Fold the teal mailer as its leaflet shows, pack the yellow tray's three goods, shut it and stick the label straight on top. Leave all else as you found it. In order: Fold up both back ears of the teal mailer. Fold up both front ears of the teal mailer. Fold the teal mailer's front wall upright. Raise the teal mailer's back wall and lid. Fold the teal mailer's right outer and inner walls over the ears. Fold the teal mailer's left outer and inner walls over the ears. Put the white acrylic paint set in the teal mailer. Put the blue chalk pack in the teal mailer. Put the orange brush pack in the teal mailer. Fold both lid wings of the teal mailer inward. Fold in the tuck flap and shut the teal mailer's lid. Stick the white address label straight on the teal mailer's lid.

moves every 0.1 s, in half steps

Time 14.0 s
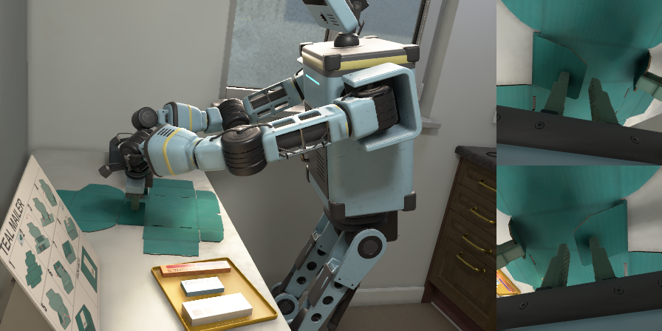C518 R433643615505591459488542590028e500588670 L439644584495591542488458590028e509575527

R503550479 L497550521
R501536490 L499536510
R500518496 L498516504
L499510503
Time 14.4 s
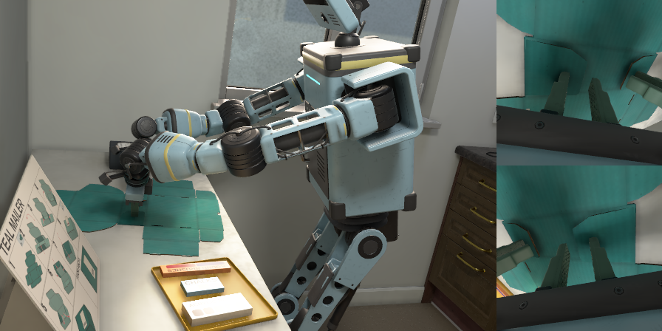C518 R433649613505591459488542590028e501587665 L438650585494591542488458590028e509578534

R502506499 L501506502
R501488502499500498500 L500488500
R502462503 L501462497
R500428507e493492533 L501428494e495464456
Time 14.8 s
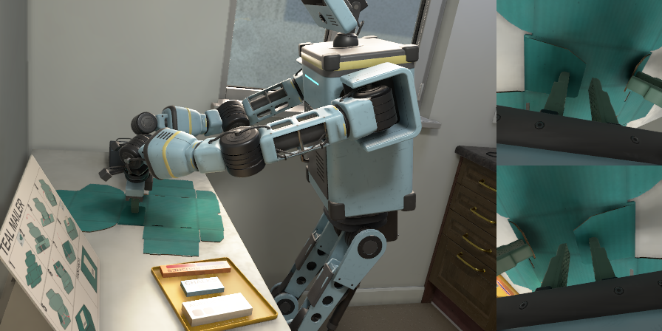C518 R433645613505591459489542590028e501588667 L438646585495591542488458590028e509577531

R508416512 L510416489498500501500
R533442522506500501500 L539442487494500499500
R561476532510500501518 L568474484489500498518
R578500543514500500500 L584500479486500497500
